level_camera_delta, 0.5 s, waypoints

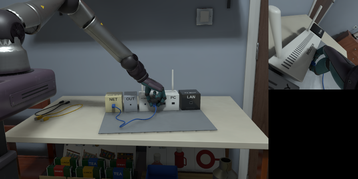R 84 337 1142, -1 100 8, 100 1 7, 16, tips 14 31 124, 23 62 126, 7 62 124, -10 43 56, -22 42 51. Base. Camera 386, -1 23 97, 100 3 0

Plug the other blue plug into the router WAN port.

R501502480499475499503t500498499i501503500m500501501r500499504l500499503 B500500500
